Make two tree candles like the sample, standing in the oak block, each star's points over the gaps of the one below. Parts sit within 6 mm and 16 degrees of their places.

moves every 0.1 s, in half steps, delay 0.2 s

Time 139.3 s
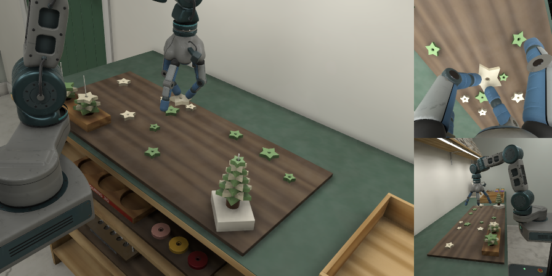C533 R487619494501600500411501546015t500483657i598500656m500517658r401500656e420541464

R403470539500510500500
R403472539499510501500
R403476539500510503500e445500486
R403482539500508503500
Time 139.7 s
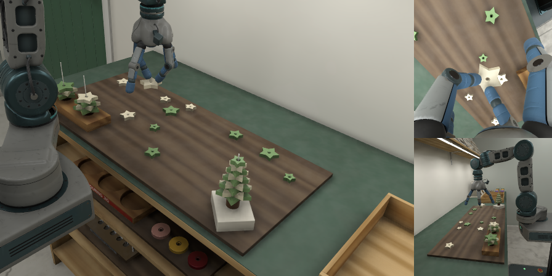C533 R463612504501600500415501553015t500483657i598500656m500517658r401500656e406540460

R400486539500506500500
R401492540500508500500
R401496540500508503500
R399498540500508503500
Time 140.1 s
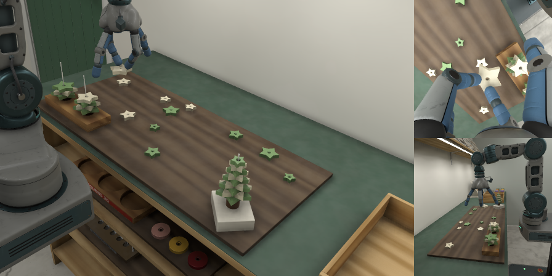C533 R445609511501600500418501557015t500483657i598500656m500517658r401500656e396540456

R400500542501508501500
R400500542500508500500
R403500539500508500500
R406500539501508501500
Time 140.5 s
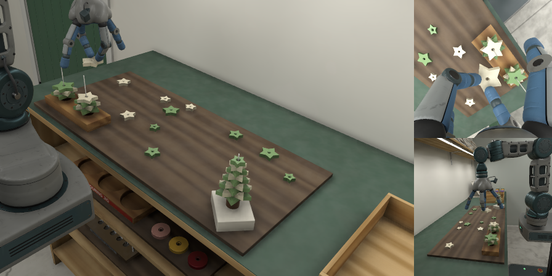C533 R420609521501600500423501564015t500483657i598500656m500517658r401500656e391540455

R422506532501506501500
R450516519501504501500
R476518511
R492510503
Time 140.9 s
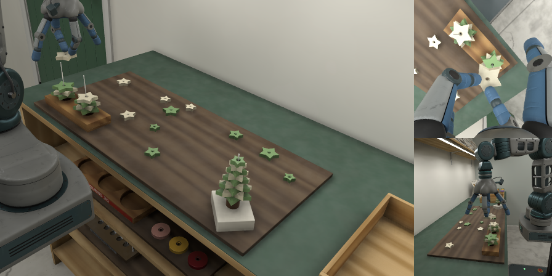C533 R404610527501600500426501567015t500483657i598500656m500517658r401500656e388540457

hold
hold
hold
R503510500e494504503
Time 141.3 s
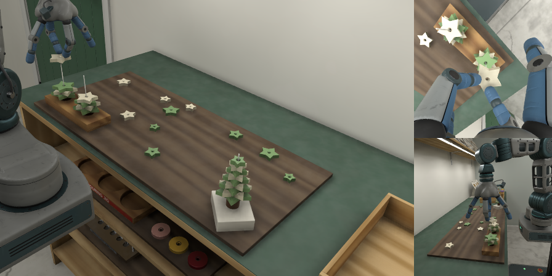C533 R403612528500600500426500567015t500483657i598500656m500517658r402500656e388540457

R501520499500498500500
R499530499
R500538500
R501558501
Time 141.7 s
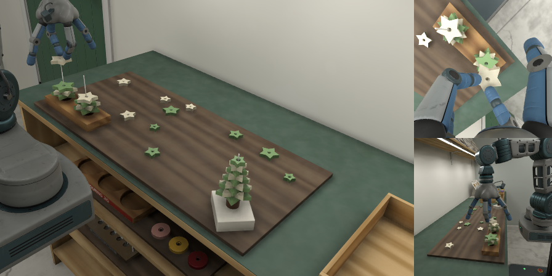C533 R403615528500600500426500567015t500483657i598500656m500517658r401500656e387541458

R500572500
R500564500
R501546499
R501522499
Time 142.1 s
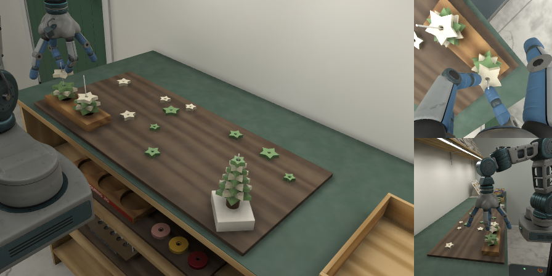C533 R403628528500600500425500567015t500483657i598500656m500517658r402500656e388541461

R499506499
hold
R500500500
Rt500519489m500471481r499500499
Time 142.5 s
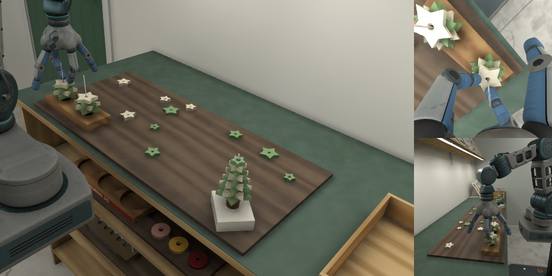C533 R403632528500600500426500567015t500483657i598500656m500517658r402500656e388542462

Rt500513492i507500497m500478486r493500496
R500502500t500502498i518500490m500494495r482500489
Rt500494500i520500487m500505499r481500487
R500498500t500493501i519500486m500507500r483500487
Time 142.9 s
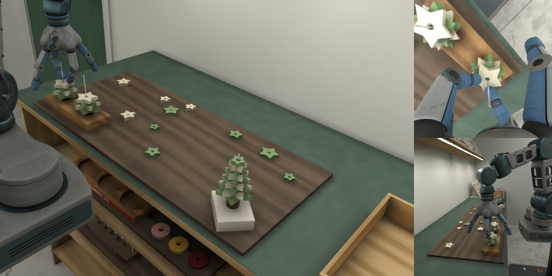C533 R403632528500600500426500567016t500482656i609500650m500517657r390500650e388542462

R501480499t500493502m500508502r490500491
R501460499t500497501m500504501r493500494
R503434500
R508416500t500501500r498500499
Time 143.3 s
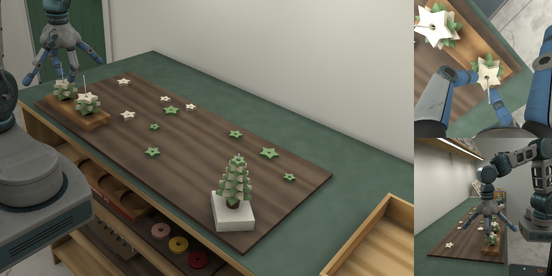C533 R403627528500600500426500567030t500475658i623500639m500524657r377500638e388541460

R538428500499498501500i501500499
R575454498499496501500
R600480499499494501500
R607494498500494500500e532502527
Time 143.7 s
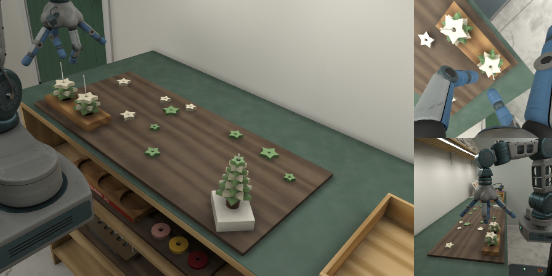C533 R411614528500600500424500566029t500476658i624500638m500524657r376500638e390540459

R609500499500494500500
R606502496499494499500
R607514498499496499500
R602526498501496499500
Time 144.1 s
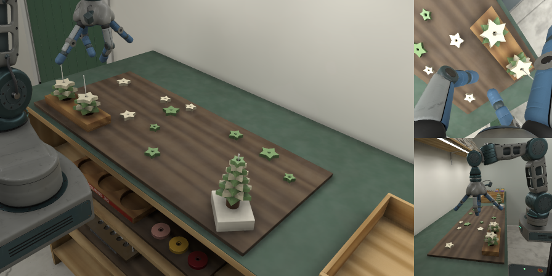C533 R434613527500600500421500562029t500476658i624500638m500524657r376500638e399541465

R593544498501494499500
R588558499501494499500
R585566499500496500500
R582568499500496500500
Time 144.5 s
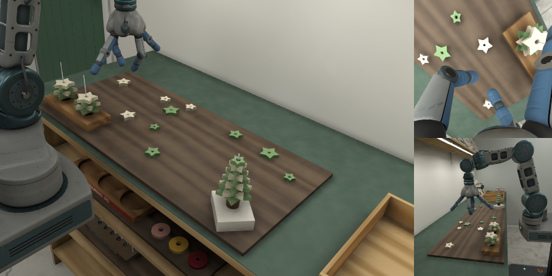C533 R455622527499600500419500558029t500476658i624500638m500524657r376500638e411543472

R582568499501494499500
R582568499501494499500
R581566497501494499500
R574562499
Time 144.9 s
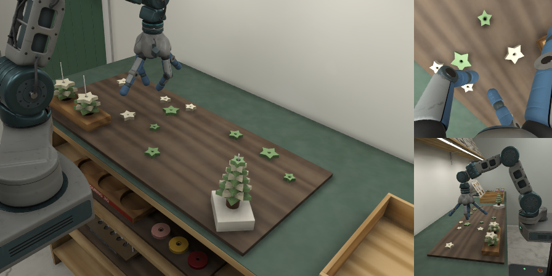C533 R472637526499600500417499555029t500476658i624500638m500524657r376500638e425547479

R548554500500498497500e538526521
R523542499e515522513
R506524500e503510506
R501508501501500499500
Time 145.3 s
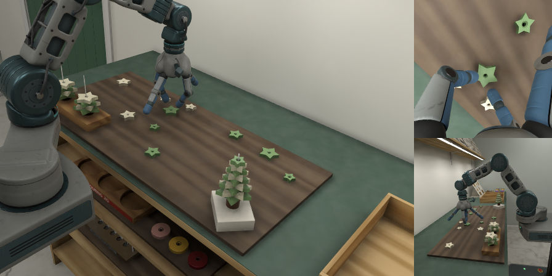C533 R484649526500600499415500553029t500476658i624500638m500524657r376500638e434553484

hold
hold
hold
hold
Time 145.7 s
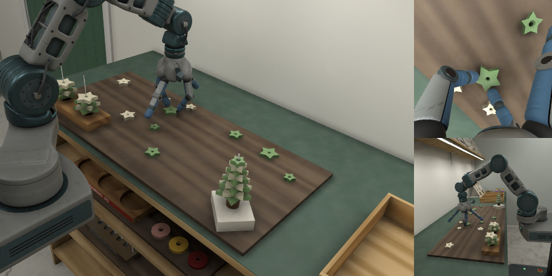C533 R484649526500600500415500553029t500476658i624500638m500524657r376500638e435553484

R499498499
hold
hold
hold
R500504500t500505500m500495500
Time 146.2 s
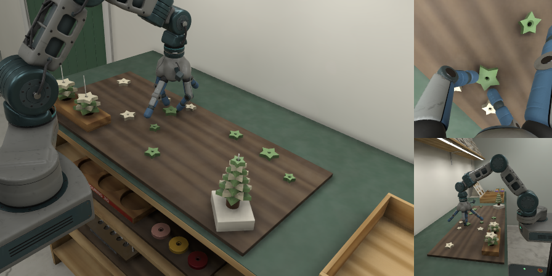C533 R484649526500600500415500553029t500476658i624500638m500524657r376500638e434553484

R500508500
Rt500506500m500495500
Rt500506500m500495500
Rt500506500m500495500
Rt500506499m500495500
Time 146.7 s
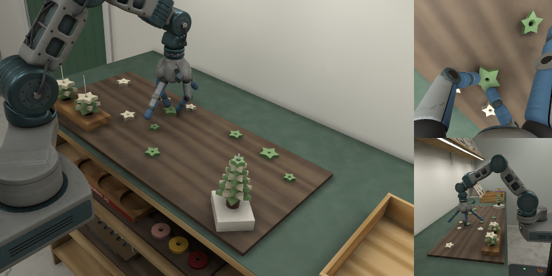C533 R484650526500600500415500553017t500483658i624500638m500519658r376500638e435553484

Rt500506500m500495500
Rt500505498m500494497
Rt500511493i497500503m500484490r503500503
R497502500t500517488i493500506m500474483r507500506
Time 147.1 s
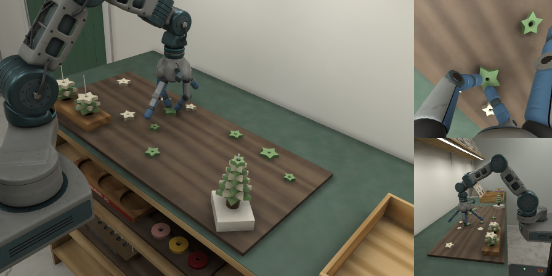C533 R484650526500600500415500553012t500486659i624500638m500517659r376500638e435553484

R496490499t500519488i493500506m500472482r507500506
R491474498500504500500t500519489i493500505m500473483r507500506
R471456490500512500500i493500505r507500505
R450444481500522500500i493500505r507500505
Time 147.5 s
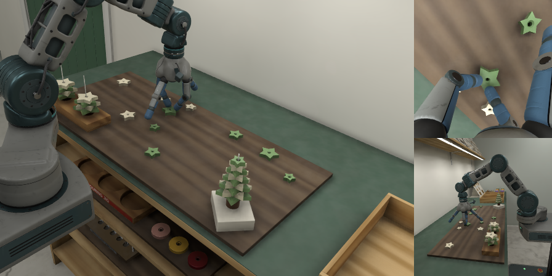C533 R483647526500600500416500554012t500486657i617500644m500517658r383500644e433552483

R435436476500528500500i493500505r507500505
R431432475500530500500i493500505r507500505
R429432477499530501500i493500504r507500504
R429432474499532501500i493500504r503500502
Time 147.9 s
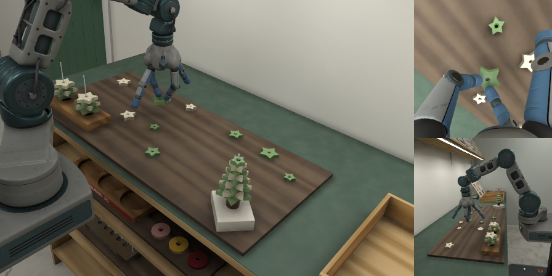C533 R470634521501600501428500569012t500486657i609500650m500517658r391500650e420545475

R429432474499532501500
R431432475499532501500i495500503r502500501
R434438478499532501500r501500501
R437446478499532501500
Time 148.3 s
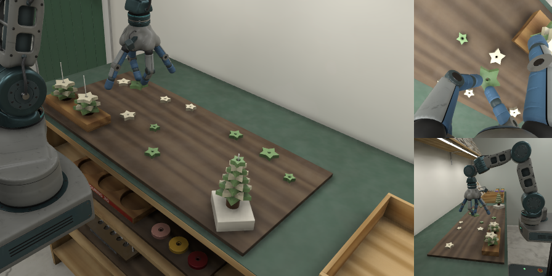C533 R455620516501600501446500584012t500486657i602500654m500517658r395500652e406541464

R432454476499528501500
R424462474499524501500r497500498
R418484471499524501500i500500499r496500497
R419506473499524501500
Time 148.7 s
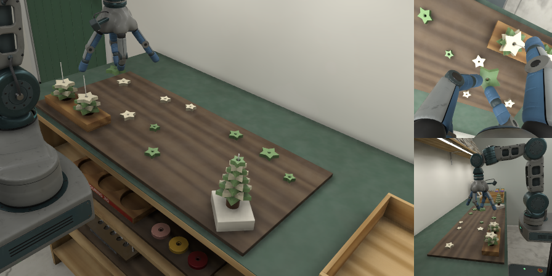C533 R440610511501600500465500594012t500486657i599500655m500517658r395500653e394540455

R437514478499520501500
R458512486499514501500i498500501
R480508492
hold
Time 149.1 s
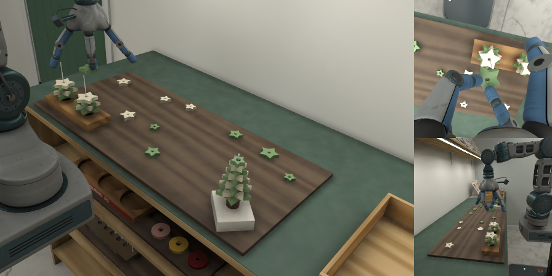C533 R426611506501600500479500598012t500486657i599500655m500517658r391500650e386540446

hold
hold
R500510500
R500520497501502501500
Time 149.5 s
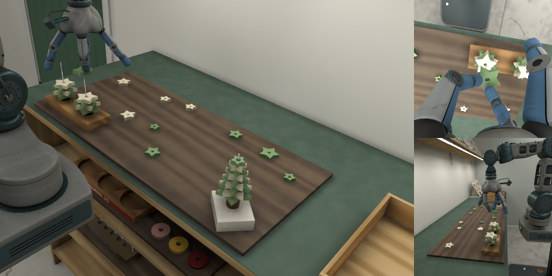C533 R425612506500600500480500598012t500486657i597500656m500517658r391500650e386540446

R500526497
R501532499500500500500
R500550500
R500562500
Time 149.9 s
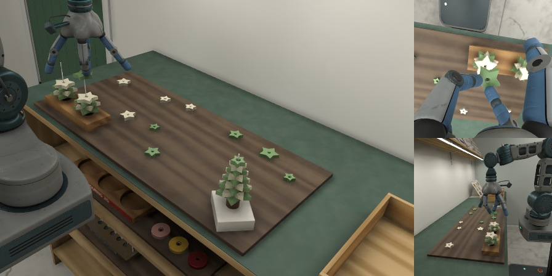C533 R426617505500600500480500598012t500486657i597500656m500517658r391500650e386540447

R500554500
R500540500
R500520500
hold
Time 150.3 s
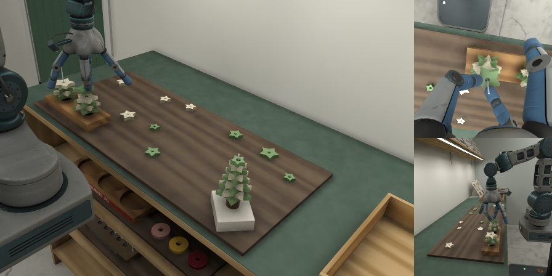C533 R426629506500600500480500598012t500486657i597500656m500517658r391500650e388539449

R500500500
hold
Rt500518489
Rt500512493i507500496m500480488r496500497
R500502500t500499497i515500491m500495495r494500496
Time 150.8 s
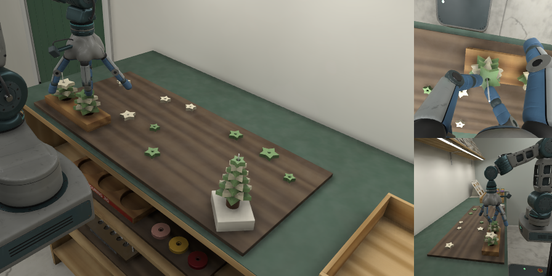C533 R425630506500600500480500598012t500486657i597500656m500517658r391500650e388539449

Rt500491500i524500484m500505499r488500490
R500498500t500490501i519500487m500507500
R501480499t500491502i513500490m500509502r491500492
R501460499t500497500m500504501
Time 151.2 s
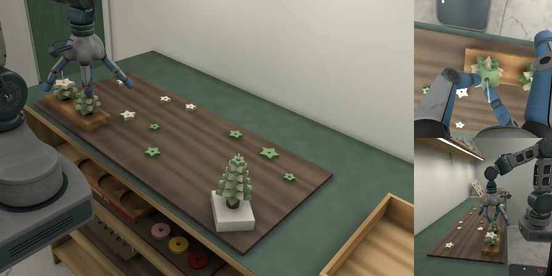C533 R425630506500600500480500598022t500479657i618500643m500520656r381500643e388539449

R511436497
R527428494t500501500
R562458486
R590496479
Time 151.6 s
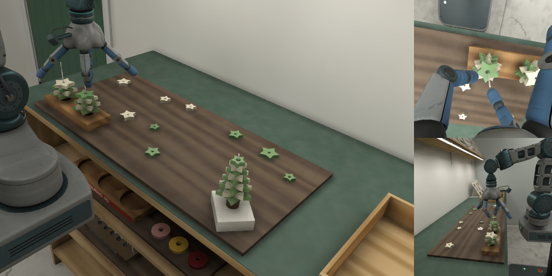C533 R429616505500600500480500598029t500476657i624500638m500524657r376500639e387540447

R605518474500498500500
R608522473
R605522474499498499500
R604524475e560504541
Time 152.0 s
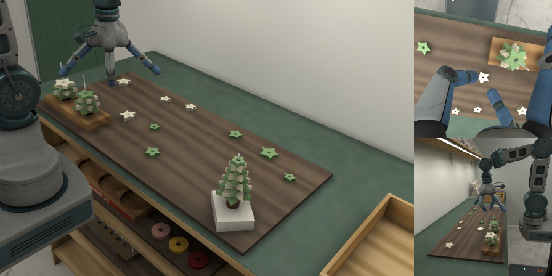C533 R451620499499600500479500598028t500476658i624500638m500524657r376500639e395539454

R604524475
R602522474501498499500
R606522475
R605524474
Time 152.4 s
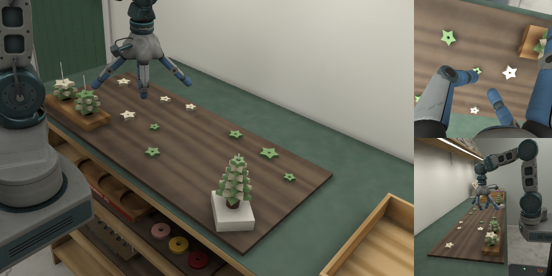C533 R471624494499600500477500597028t500476658i624500638m500524657r376500639e410540461

R602522474499498499500
R604522475
R605524474
R605524474501498499500
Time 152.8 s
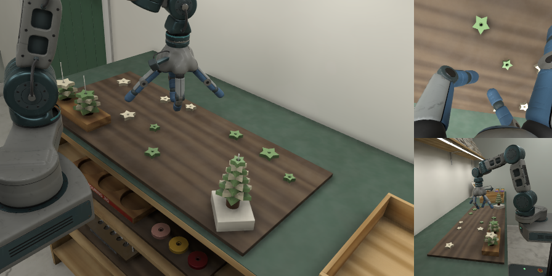C533 R493629489499600499476500597028t500476658i624500638m500524657r376500639e429543466

R604522475
R604522475e587534503
R602522474500500497500
R602524474500498497500
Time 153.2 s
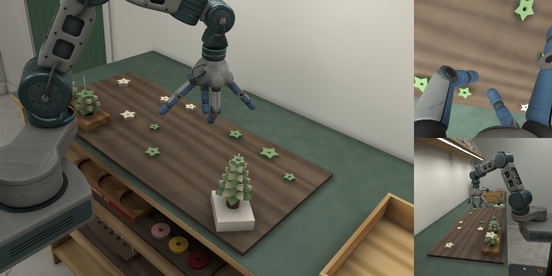C533 R519634483499600500475500597028t500476658i624500638m500524657r376500639e449549467

R605524474
R604524475
R599522477501498499500
R594520477
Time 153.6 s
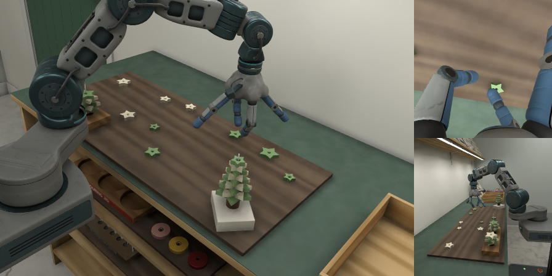C533 R541640477499600499474500597028t500476658i624500638m500524657r376500639e469557466

R576516482
R550510489
R524504497
hold
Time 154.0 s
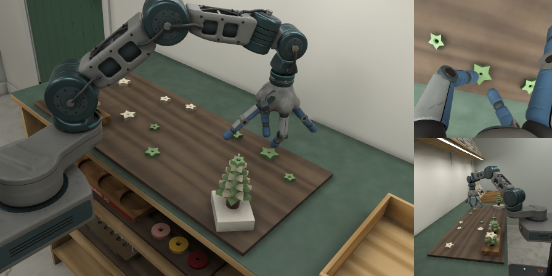C533 R555643473499600500473500596028t500476658i624500638m500524657r376500639e485565463

R500500500
hold
R500502500
R501514499
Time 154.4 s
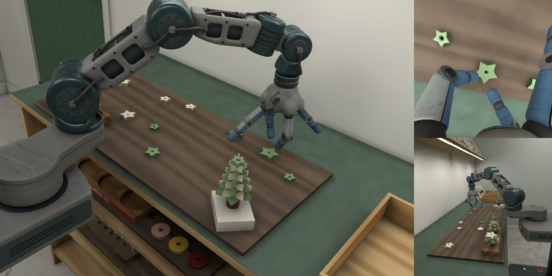C533 R555643473500600500473500596028t500476658i624500638m500524657r376500639e485566462

R500526497
R499530499
R500526500
R500516500
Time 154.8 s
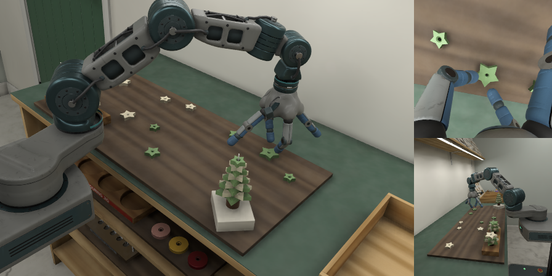C533 R555647473499600500473500596028t500476658i624500638m500524657r376500639e486567462

hold
hold
hold
R500502500t500505500m500495500
R500506500
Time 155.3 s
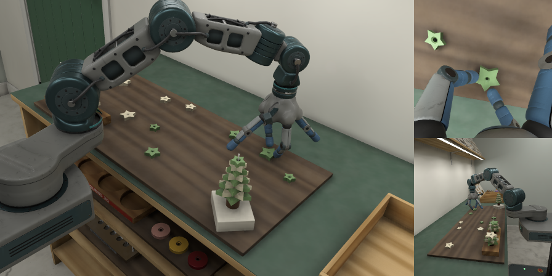C533 R555649473500600500473500596028t500476658i624500638m500524657r376500639e486567463

Rt500505500m500495500
Rt500505500m500495500
Rt500505500m500495500
Rt500506500m500495500
